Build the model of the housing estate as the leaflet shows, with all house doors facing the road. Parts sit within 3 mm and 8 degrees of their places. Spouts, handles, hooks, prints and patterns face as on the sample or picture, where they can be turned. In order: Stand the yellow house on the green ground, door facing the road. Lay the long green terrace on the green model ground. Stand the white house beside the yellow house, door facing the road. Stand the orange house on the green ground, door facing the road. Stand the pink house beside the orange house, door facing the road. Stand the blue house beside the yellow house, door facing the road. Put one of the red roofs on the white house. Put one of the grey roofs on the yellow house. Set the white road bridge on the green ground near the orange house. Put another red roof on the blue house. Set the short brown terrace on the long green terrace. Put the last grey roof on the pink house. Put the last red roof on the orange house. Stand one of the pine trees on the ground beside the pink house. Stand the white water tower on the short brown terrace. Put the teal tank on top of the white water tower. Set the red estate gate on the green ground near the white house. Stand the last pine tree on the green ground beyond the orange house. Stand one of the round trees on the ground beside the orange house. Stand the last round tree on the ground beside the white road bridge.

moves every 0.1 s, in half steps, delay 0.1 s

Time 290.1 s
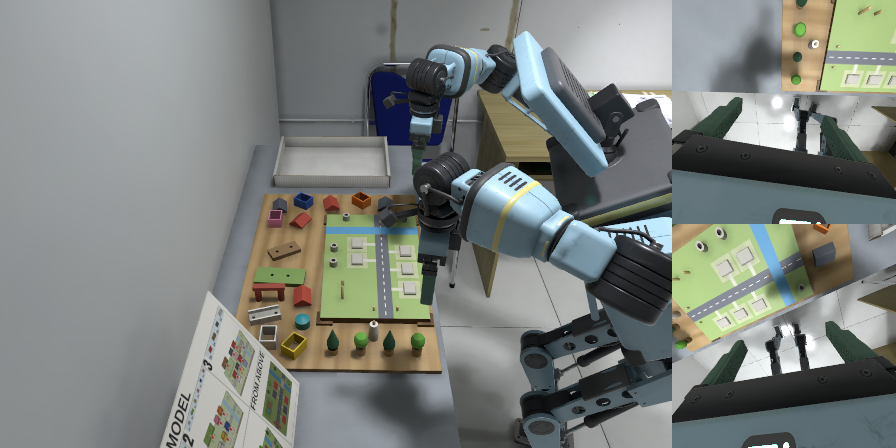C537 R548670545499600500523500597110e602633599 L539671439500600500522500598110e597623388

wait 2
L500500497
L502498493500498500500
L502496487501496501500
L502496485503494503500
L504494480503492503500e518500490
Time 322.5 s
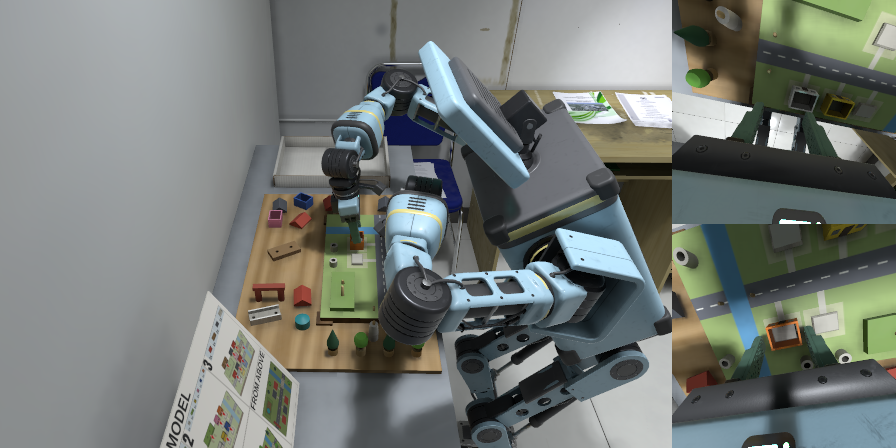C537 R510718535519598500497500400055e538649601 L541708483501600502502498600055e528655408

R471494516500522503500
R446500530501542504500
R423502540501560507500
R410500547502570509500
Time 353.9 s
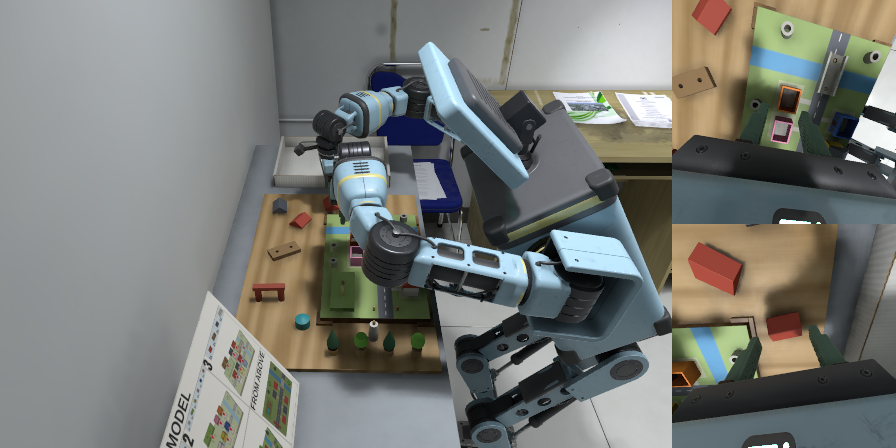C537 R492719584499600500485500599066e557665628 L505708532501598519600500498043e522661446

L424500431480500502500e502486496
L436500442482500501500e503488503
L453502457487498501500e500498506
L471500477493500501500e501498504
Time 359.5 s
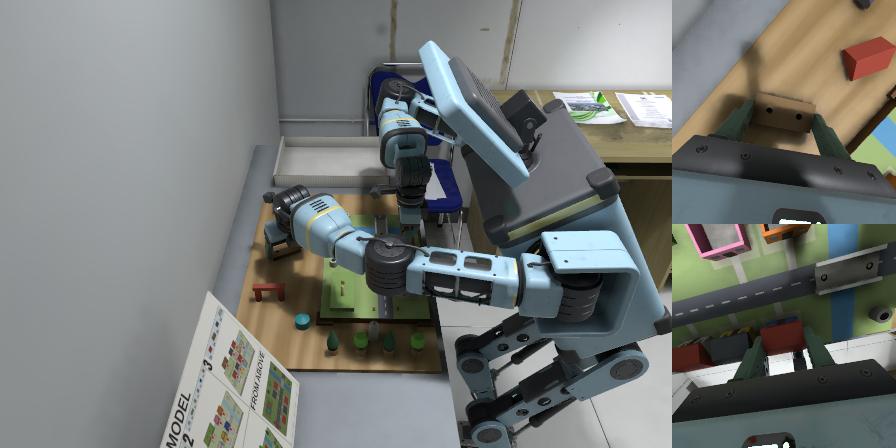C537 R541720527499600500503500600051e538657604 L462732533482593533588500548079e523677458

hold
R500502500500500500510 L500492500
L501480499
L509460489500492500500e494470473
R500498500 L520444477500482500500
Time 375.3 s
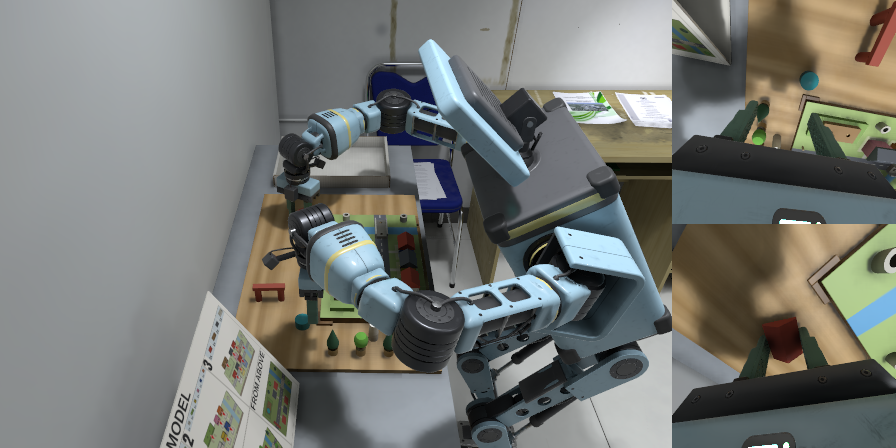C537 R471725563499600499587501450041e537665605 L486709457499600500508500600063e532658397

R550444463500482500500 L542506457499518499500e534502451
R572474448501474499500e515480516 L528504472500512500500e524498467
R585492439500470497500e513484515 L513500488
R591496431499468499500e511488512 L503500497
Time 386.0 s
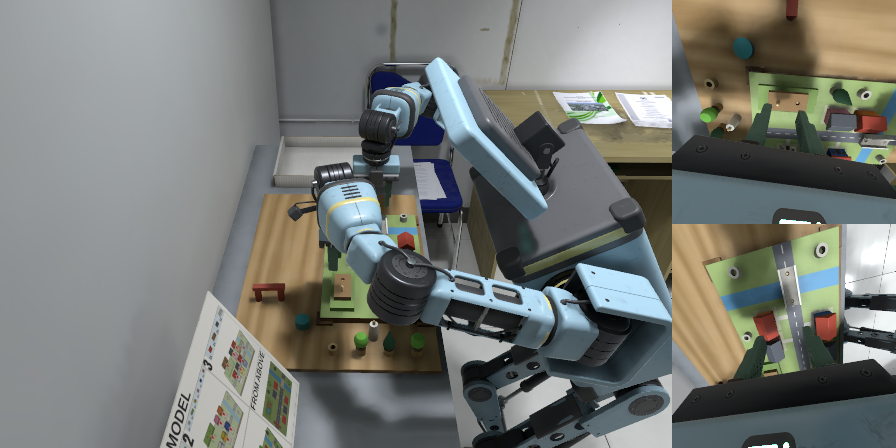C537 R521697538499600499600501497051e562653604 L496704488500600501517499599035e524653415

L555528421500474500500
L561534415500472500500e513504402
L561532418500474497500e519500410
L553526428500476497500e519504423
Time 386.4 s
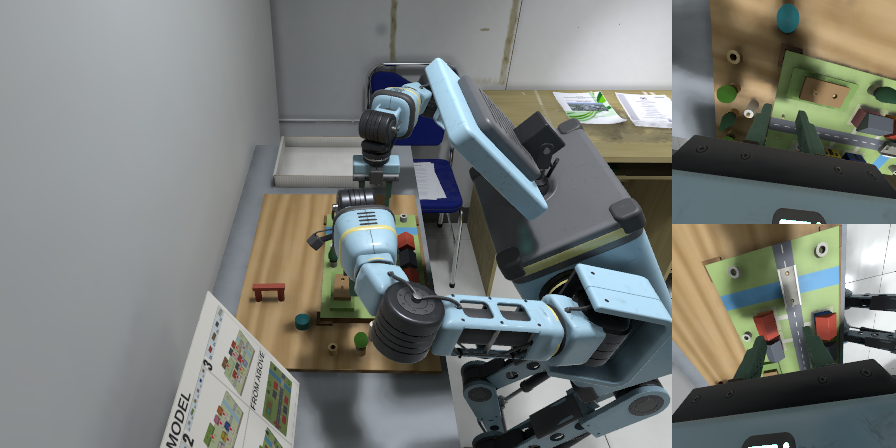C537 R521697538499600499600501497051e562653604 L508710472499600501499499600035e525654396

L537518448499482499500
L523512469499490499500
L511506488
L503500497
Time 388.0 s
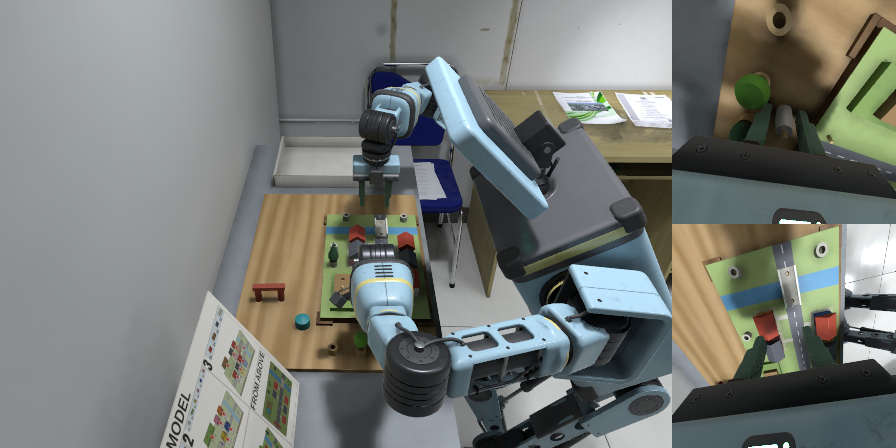C537 R521697538499600499600501497051e562653604 L517732459500600501485499599035e527665383

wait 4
L500500500500500500495
hold
hold
L500486500e501486499
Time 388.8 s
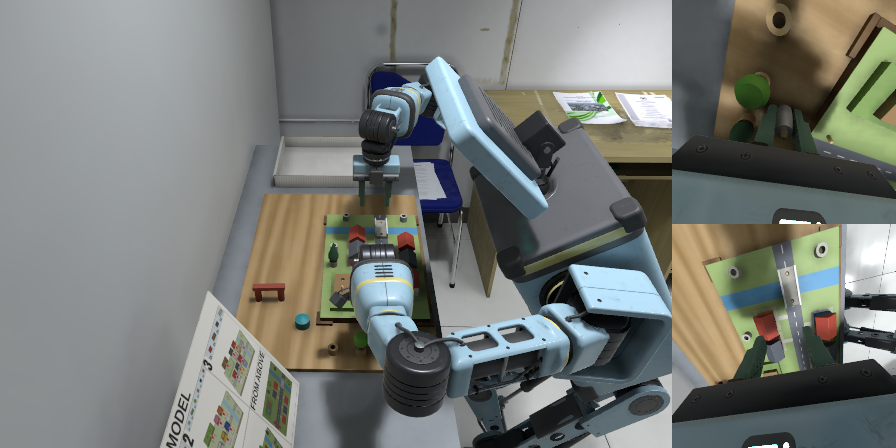C537 R521697538499600499600501497051e562653604 L517732459500600501485499599021e527665383

L499468501e503474500
L494444511
L485426525
L472430547
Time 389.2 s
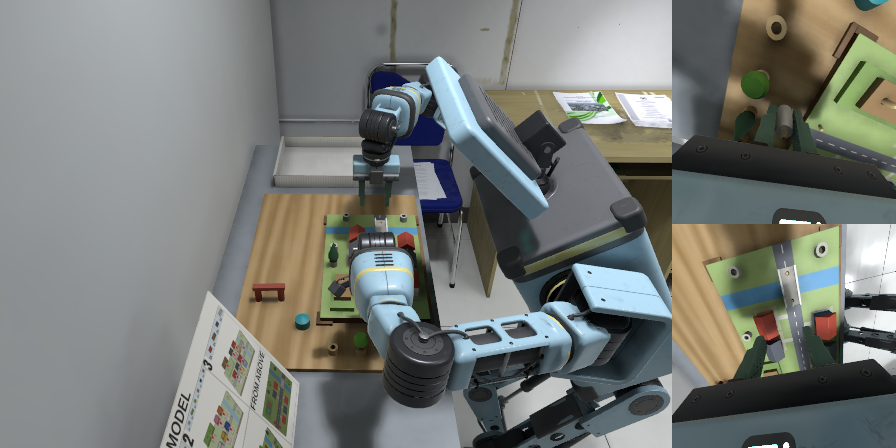C537 R521697538499600499600501497051e562652604 L516723461500600501485499599021e527661383

L459446565
L449470578
L446490584e486496591
L454502574e490500582
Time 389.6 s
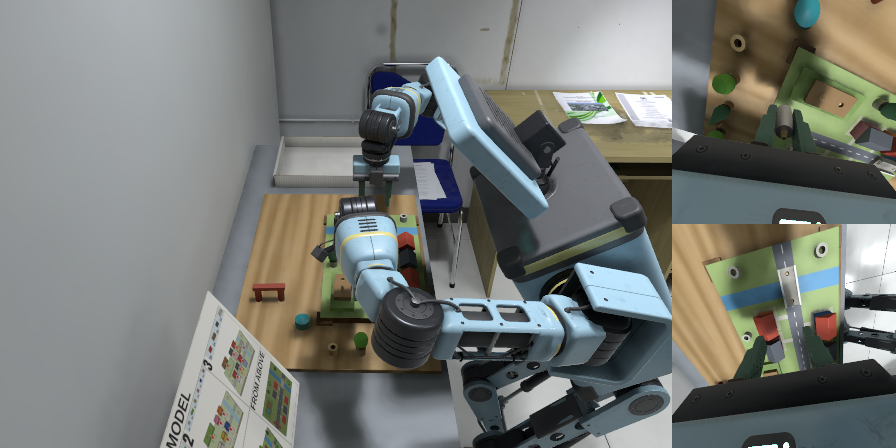C537 R521697538499600499600501497051e562653604 L507713476501600501485499599021e524656397

L466506555
L480510532
L491516511
L497510503
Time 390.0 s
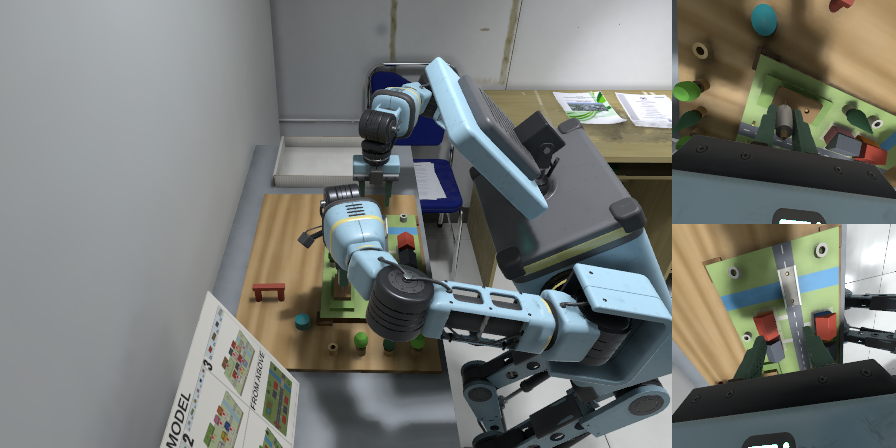C537 R521697538499600499600501497051e562653604 L500714486500600501485499599021e523657411

hold
hold
hold
L500502500500500500490
L500506500
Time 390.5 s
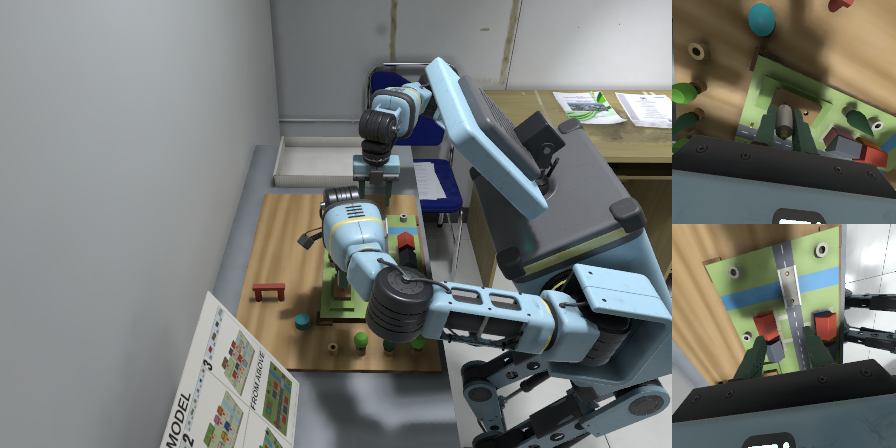C537 R521697538499600499600501497051e562653604 L500715486500600501485499599021e523658411

L500508500
L500510500
L500512500
L500512500
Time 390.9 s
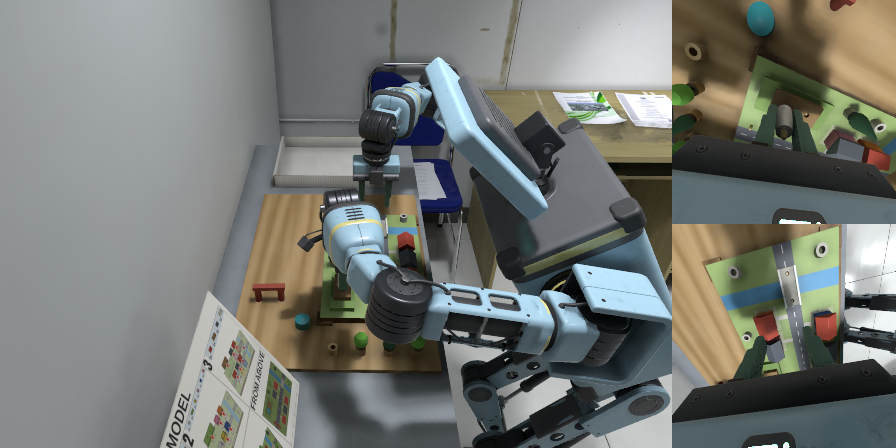C537 R521697538499600499600501497051e562653604 L500717486500600501485499599021e522659411

L500510500
L499512499
L499514499
L500516500
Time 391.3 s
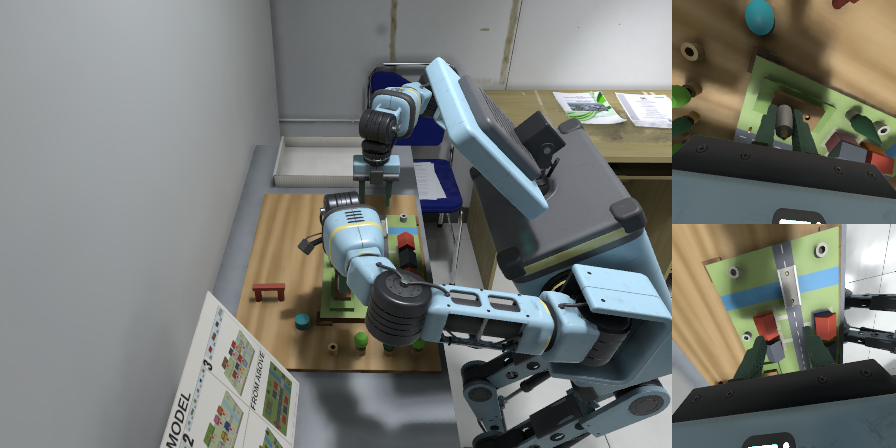C537 R521697538499600499600501497051e562653604 L500719486500600501485499599021e522660411

L500518500
L500518500
L499514499499500499505
L499504499
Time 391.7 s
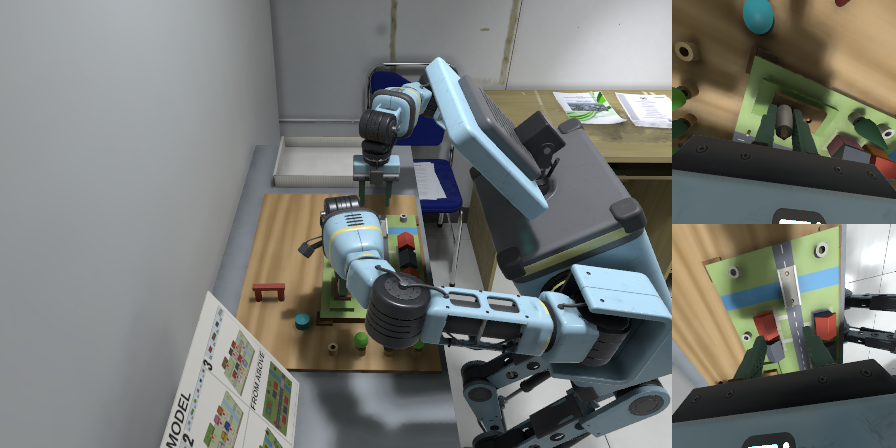C537 R521697538499600499600501497051e562653604 L500721486500600501485499599021e522661411

L499500499
hold
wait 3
R500500506 L500500500499498501510
R497500511
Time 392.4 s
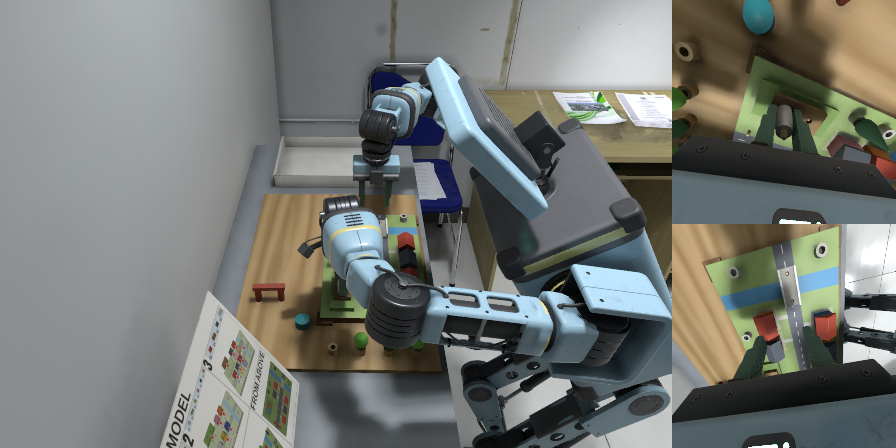C537 R521697538499600499600501497051e562653604 L500721486501600501485499599021e522661412

R496500514 L500500500500500500500
R496500514 L500498500
L500484500
R500500503 L500464500
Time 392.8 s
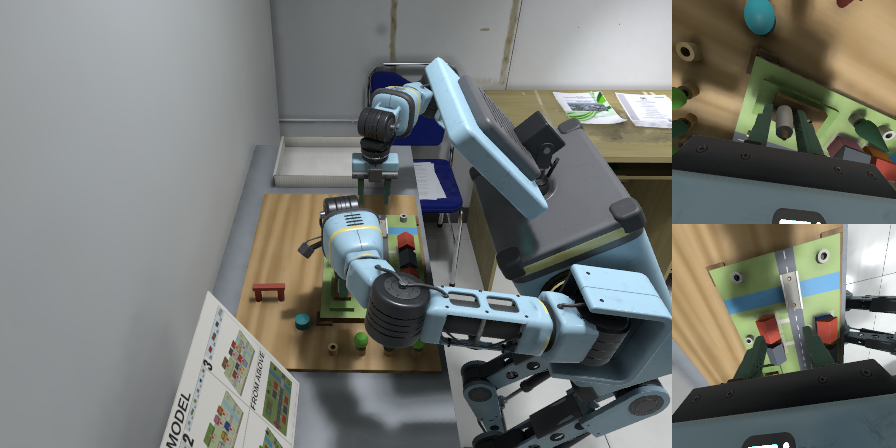C537 R520697541499600499600501497051e563654605 L500721486500600501485499599031e522661412

L500440500e507464502
L497426500500500500517e508460503
L489442494e507470499
L475472482
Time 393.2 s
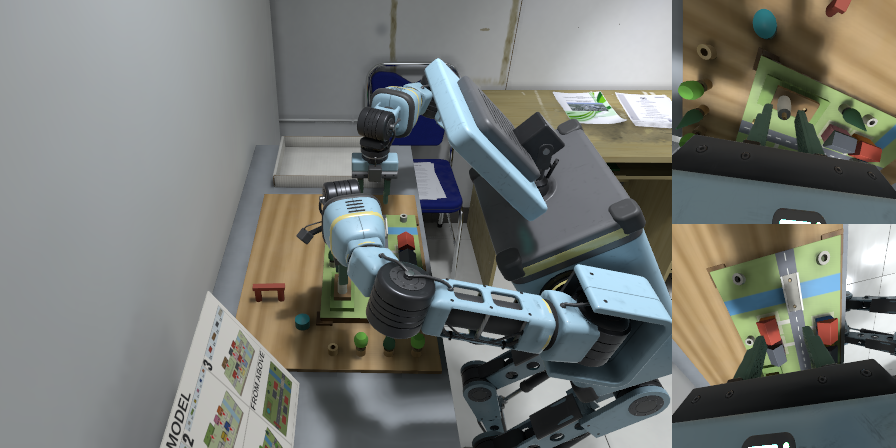C537 R520697541499600499600501497051e564654605 L500711486500600501484499599032e523655412

L451506464
L433532450
L425556444
L425568444
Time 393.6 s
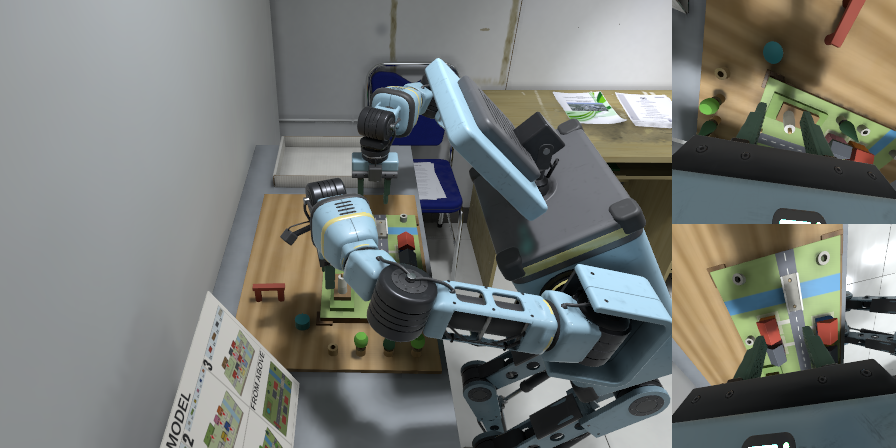C537 R520697541499600499600501497051e564654605 L490709479500600501485499599048e523656409

L443558458
L464536476
L485516489e499502501
hold
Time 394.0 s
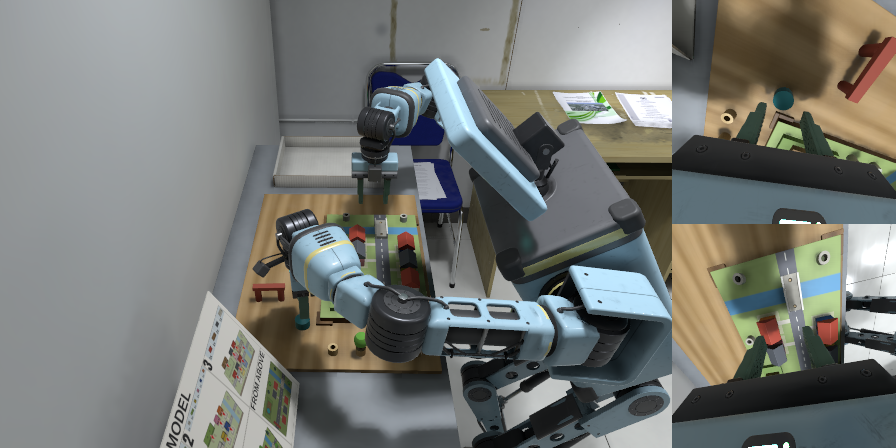C537 R520697541499600499600501497051e564654605 L477721469500600501484500599048e522664406

hold
hold
L500510500
L500520500
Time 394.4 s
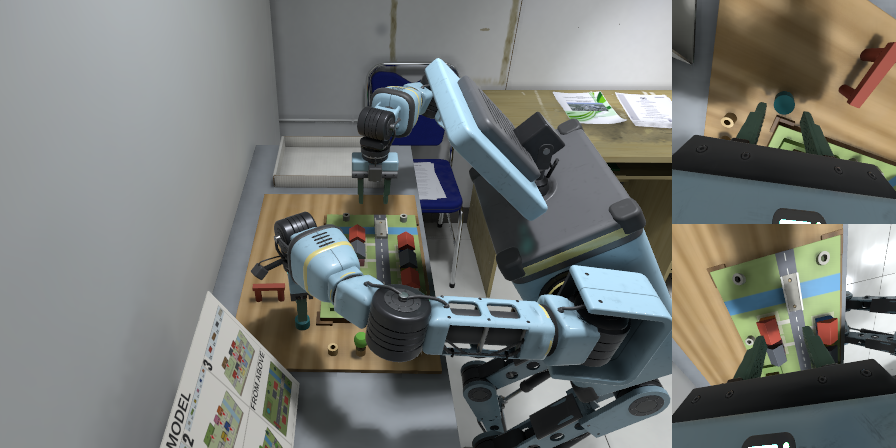C537 R520697541499600499600501497051e564654605 L477721469500600500485500599048e522663406

L500536500
L500546500
L501540501
L501526501
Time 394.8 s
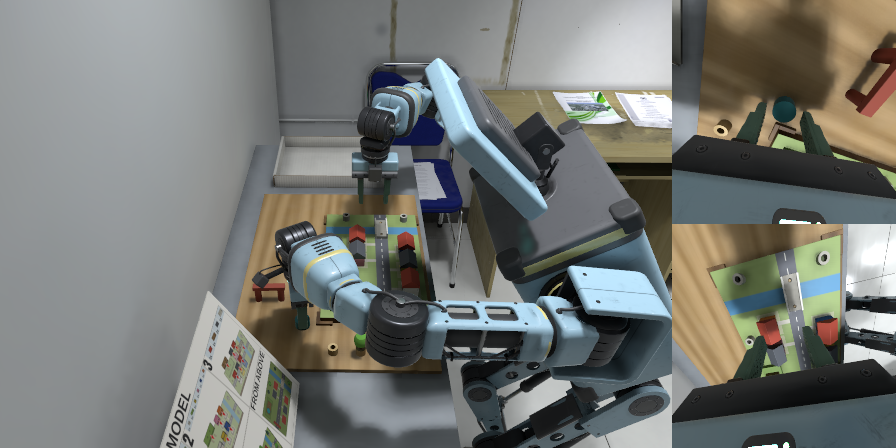C537 R520697541499600499600501497051e564654605 L477729469500600500485500599048e522667406

L500512500
hold
L500500500
L500500500500500500481
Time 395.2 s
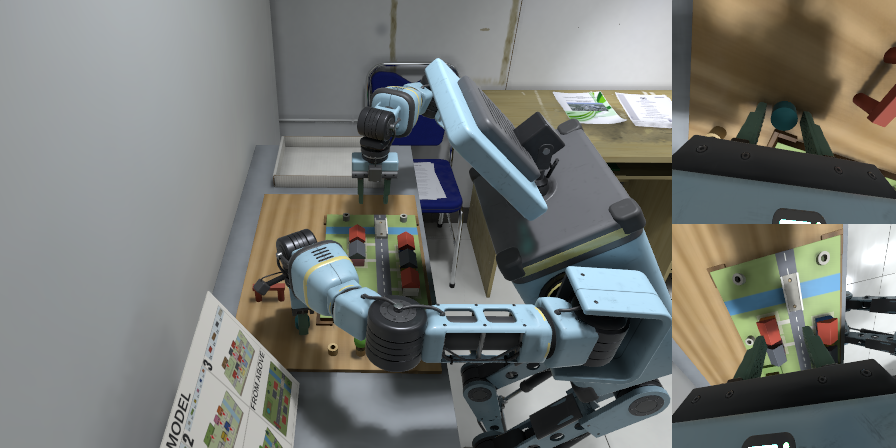C537 R520697541499600499600501497051e564654605 L477732469500600500485500599048e521669406

hold
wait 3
L500500500500500500495
hold
hold
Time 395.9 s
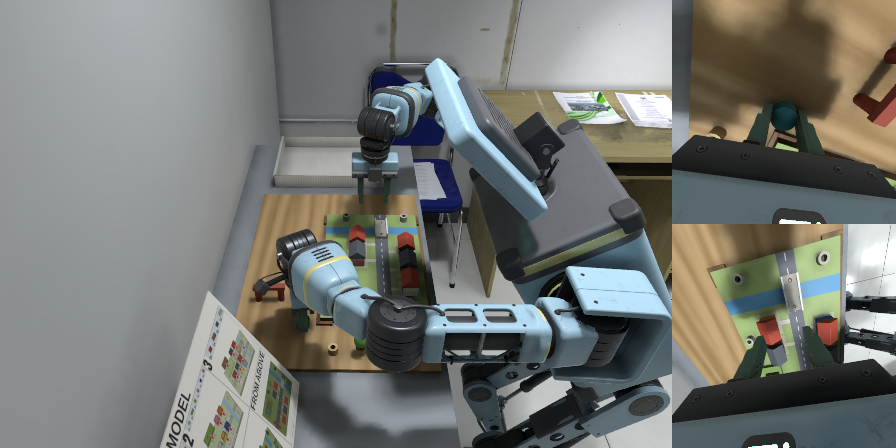C537 R520697541499600499600501497051e564654605 L477732469500600500485500599033e521669406

L500488500
L501472501
L510444508e504466499
L521424514e504452504
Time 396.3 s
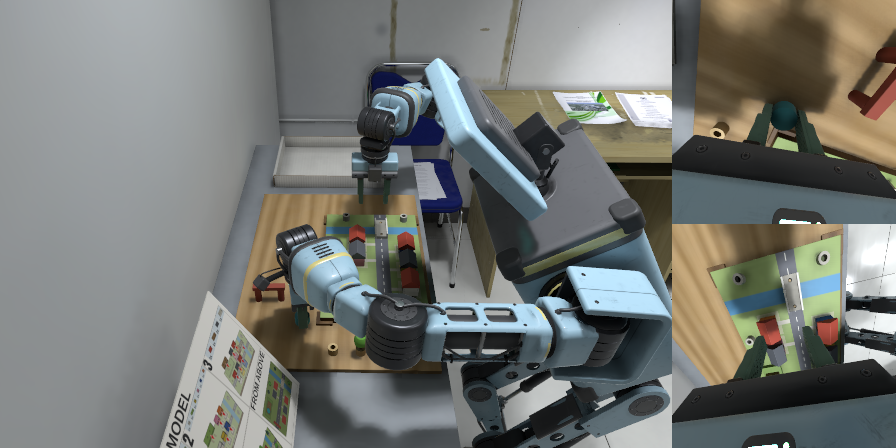C537 R520697541499600499600501497051e564654605 L478728469500600500484500599032e522668406

L537408529
L556408541
L568424552
L572450553
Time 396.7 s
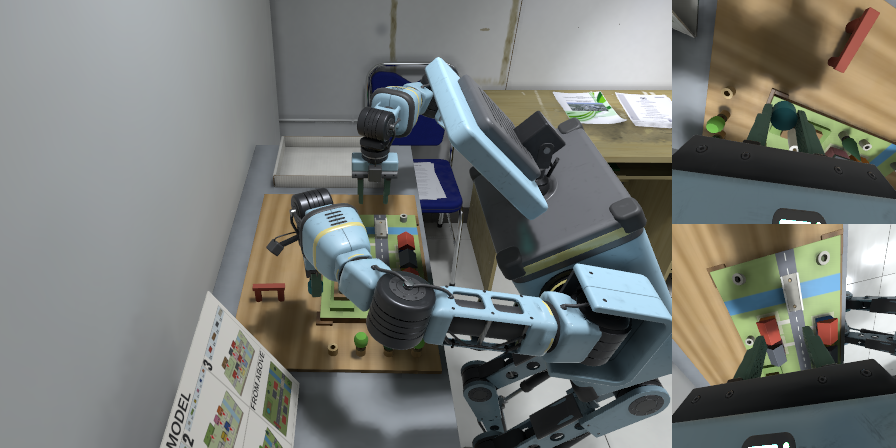C537 R520697541499600499600501497051e564654605 L487708476500600501484499599032e523657407

L562478544e505480520
L545498532e503486516
L526510520e501500507
L511512509
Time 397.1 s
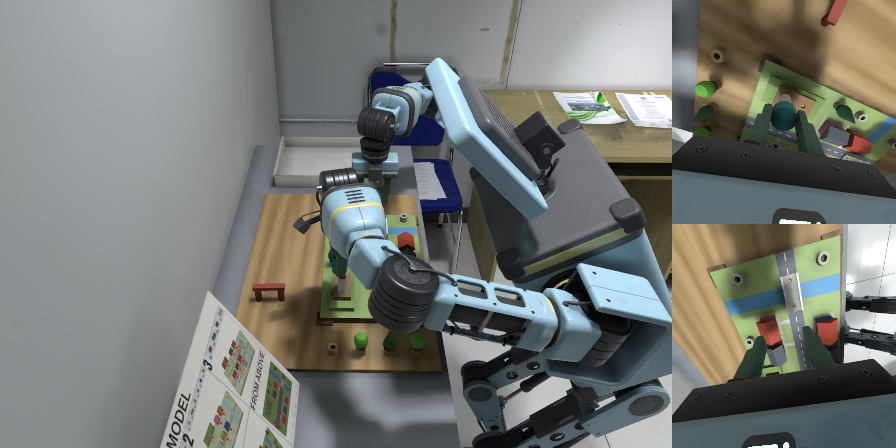C537 R520697541499600499600501497051e564654605 L499704485500600500485500599032e524652412

L504510502
hold
hold
hold
L497502500500500500490
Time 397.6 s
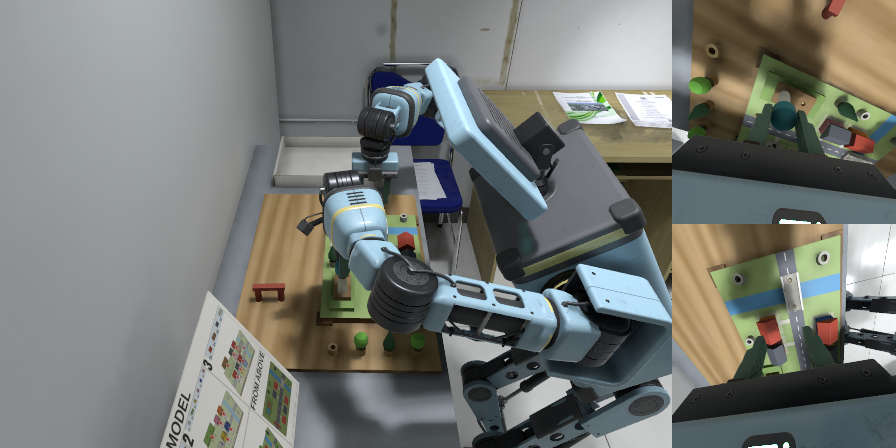C537 R520697541499600499600501497051e564654605 L500706486500600501485499599032e524653412

L497504500
L500508500
L500510500
L500510500
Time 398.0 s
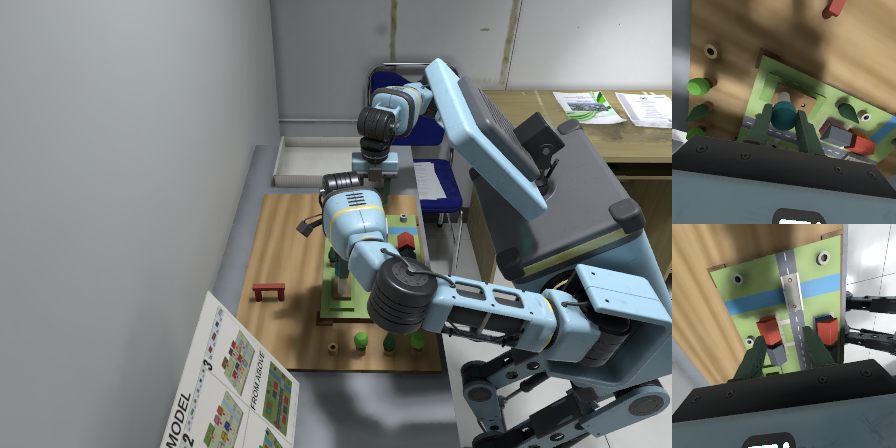C537 R520697541499600499600501497051e564654605 L500707486500600501485499599032e524654412

L500510500
L500512500
L500512500
L500514500
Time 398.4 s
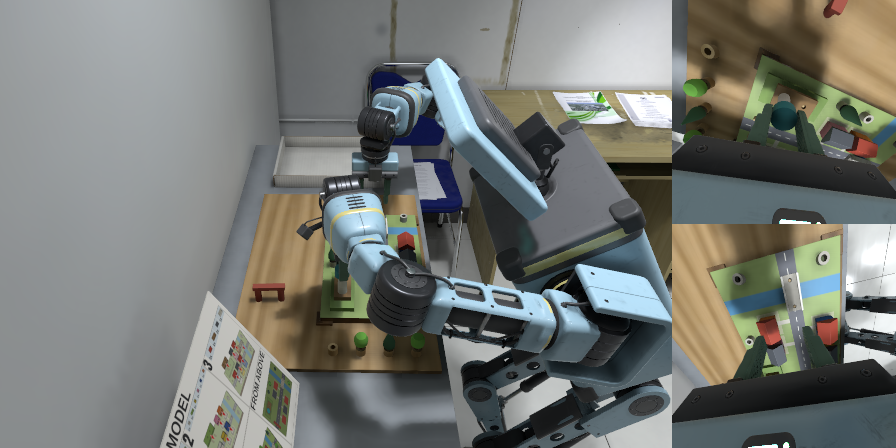C537 R520697541499600499600501497051e564654605 L500709486500600501484499599032e523655412

L500518500
L500514500500500500506
L500504500
L500502500
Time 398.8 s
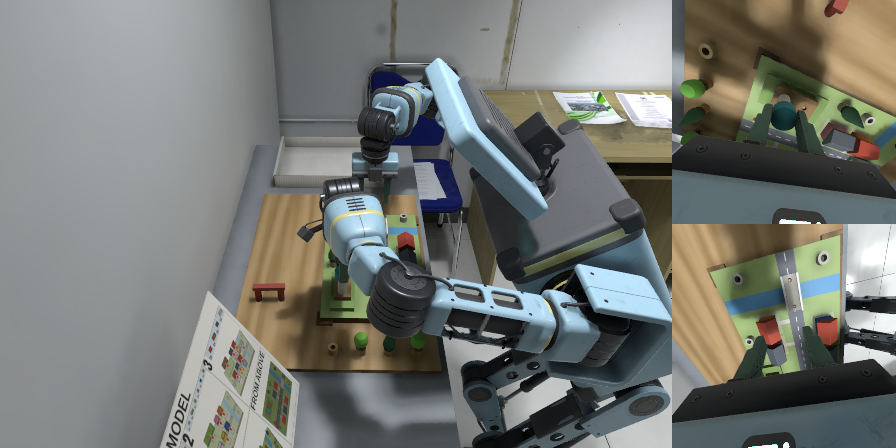C537 R520697541499600499600501497051e564654605 L500710486500600501484499599033e523655412

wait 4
R500500500500500500479 L500502500501502499511
hold
L500500500500500500500
hold
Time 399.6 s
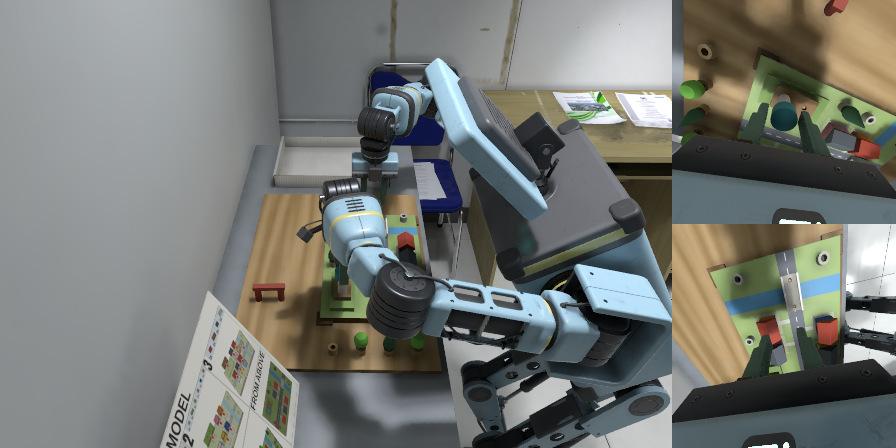C537 R520697541499600499600501497030e564654605 L500711486500600501485499599044e523656412

hold
hold
L500490500
L500472500
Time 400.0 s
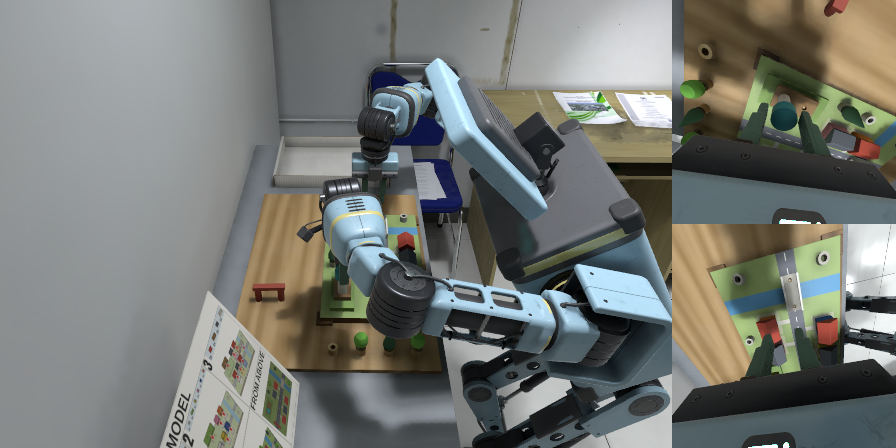C537 R520697541499600499600501497030e564654605 L500710486500600501485499599044e523656412

R493500495500496500500 L500458500
R482500486503488500500 L500456500
R465500470503474500500 L496468493e506478497
R443500452506458500500 L491486478
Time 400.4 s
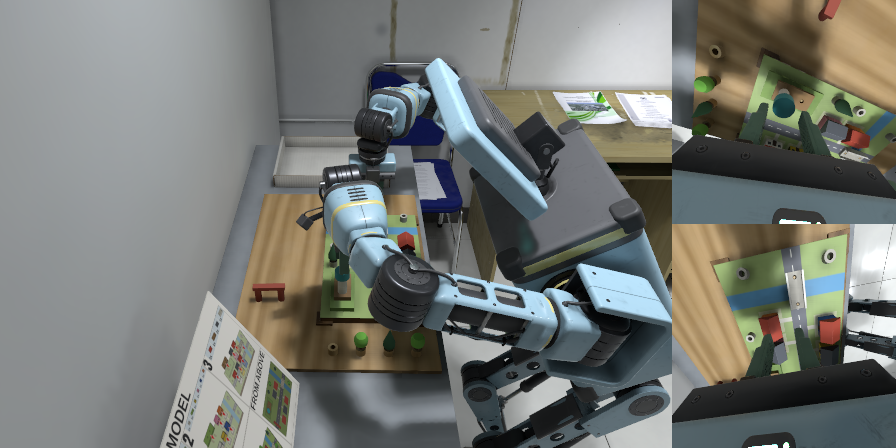C537 R518697539499600501600501504030e562654604 L500702486500600501485499599044e524652412

R422502438507444502500 L483496451
R411504429508436503500e425490417 L476502422
R407508425510432505500e429492410 L468500399
R406514423508432506500e437500409 L464500389
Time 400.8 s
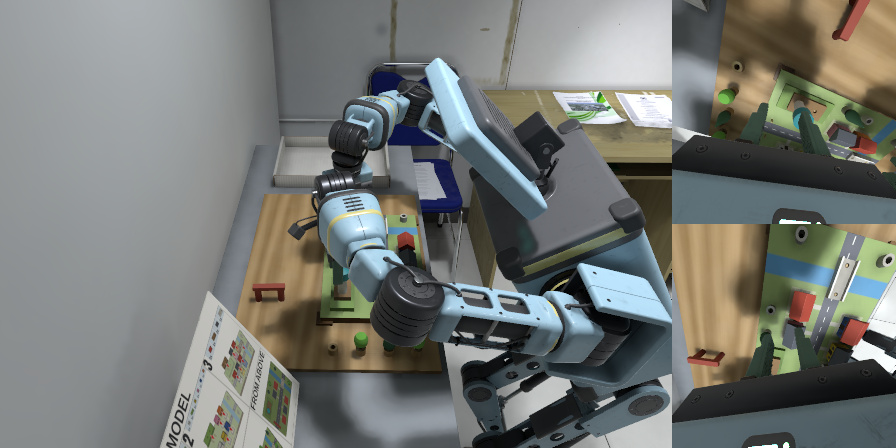C537 R501697525497600505589501546030e547652589 L495701473500600501485499599044e525651403

R406526423507434507500e445512412 L463500385
R405536425505432509500e451516410 L463502385
R405544425505432509500 L465510386
R406546423504434510500 L467524395
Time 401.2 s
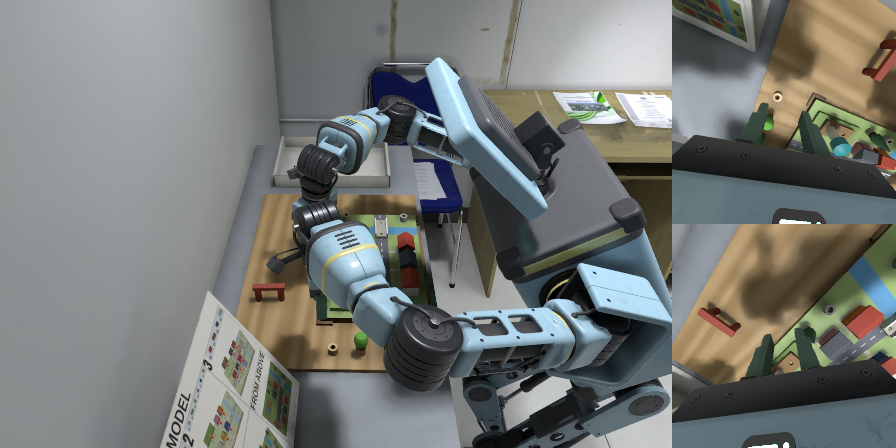C537 R483702510490599507560501580030e534653569 L488701451500600501485499599044e528653384

R407546425502434509500 L473534414e520520447
R413540431502438509500 L482534444e514516465
R431528444501450510500 L490524471e506510483
R454518464500468506500 L496512490
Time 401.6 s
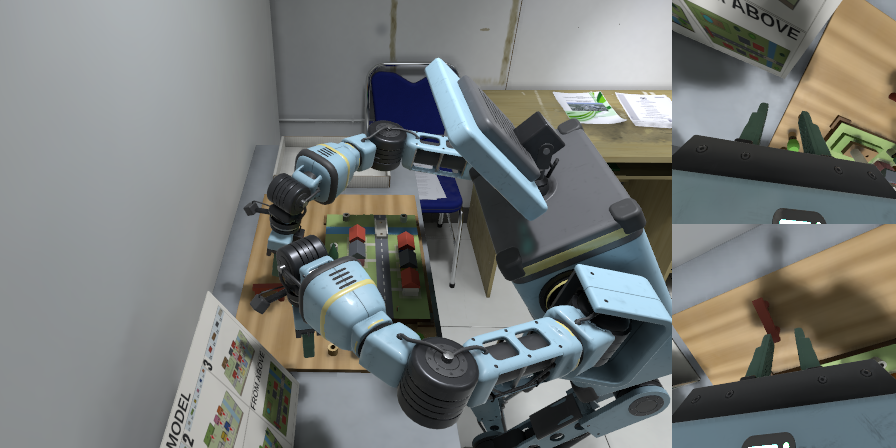C537 R461713492481598502511500599030e527660548 L482708431500600501485499599044e532657373

R474506480498482504500
R490504492
hold
R499500501
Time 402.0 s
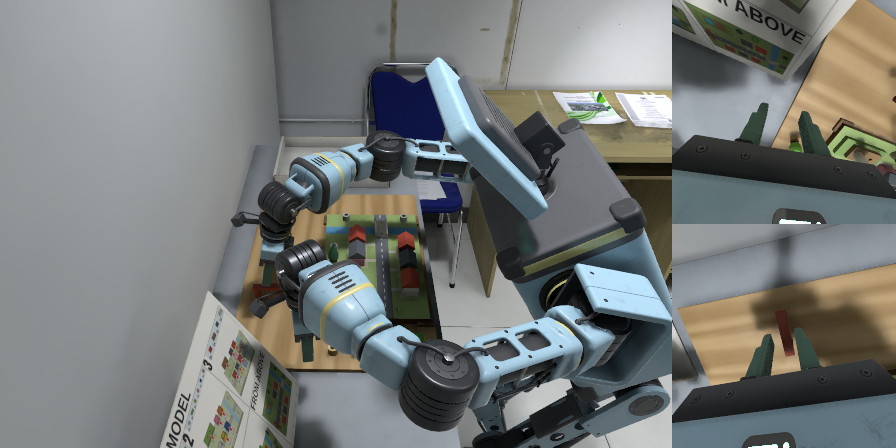C537 R456714488479598499499501600030e526663540 L482709430500600501485499599044e533658372

hold
hold
R500508500
R500518500
R500530500
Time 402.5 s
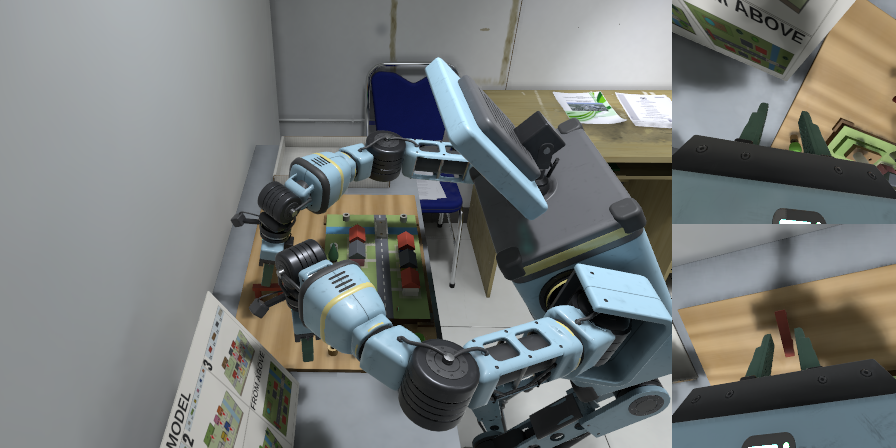C537 R456715488479598499499501600030e526664541 L482709430500600501485499599044e533658372

R500538500
R500534500
R500522500
R500508500
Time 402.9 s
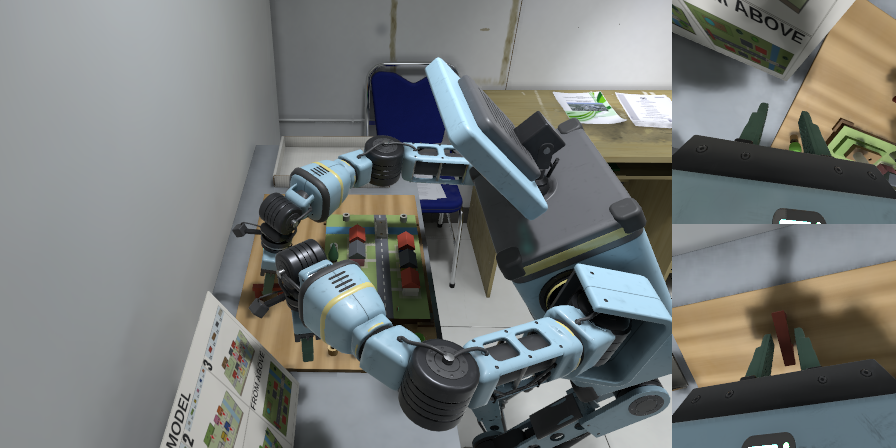C537 R456722488479598499499501600030e525667541 L482709431500600501485499599044e533658372

hold
hold
R500500500500500500481
hold
hold
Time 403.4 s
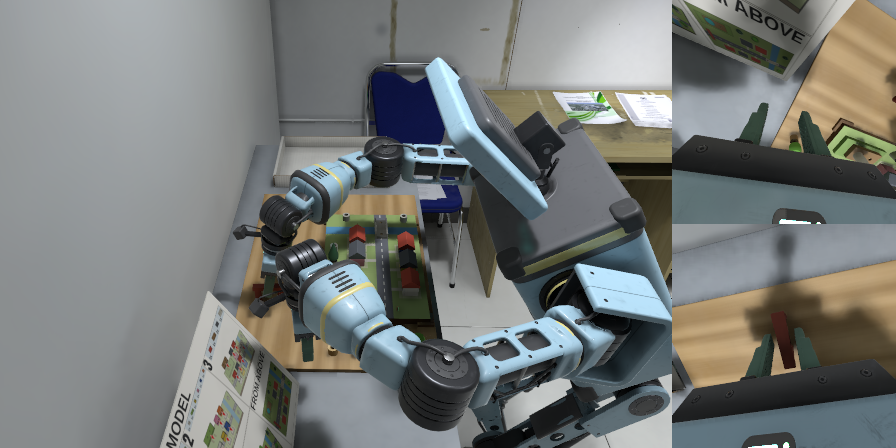C537 R456723488479598499499501600029e525668541 L482709431500600501485499599044e533658372

hold
hold
R500500500500500500495
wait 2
R500482500
R501458499
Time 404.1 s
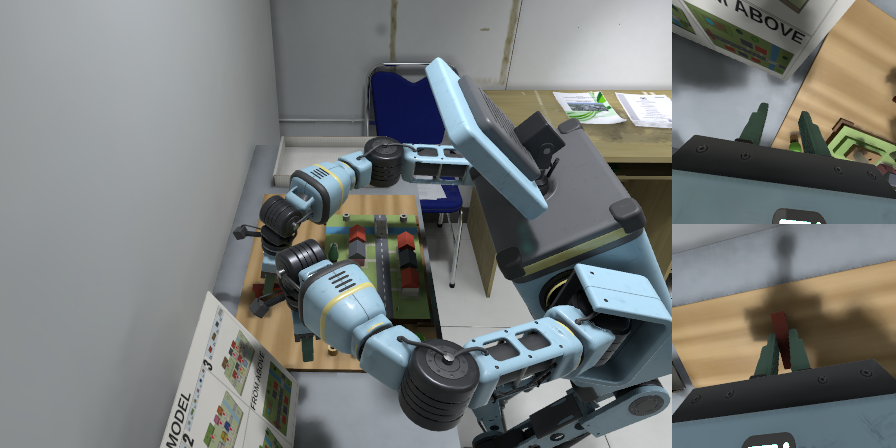C537 R456723489479598499499501600015e525668541 L482709431500600501485499599044e533658372

R511428498
R526410496
R547400490
R570404485501502499500
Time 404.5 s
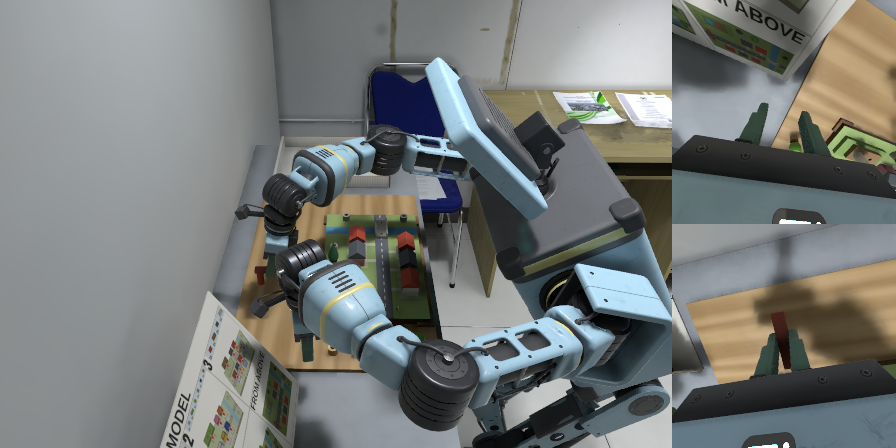C537 R459709488478598499499501600015e526660543 L482709431500600501485499599044e533658372

R589420482
R599442481500502500500
R603470480
R604490478500502497500e513476526 L500500500
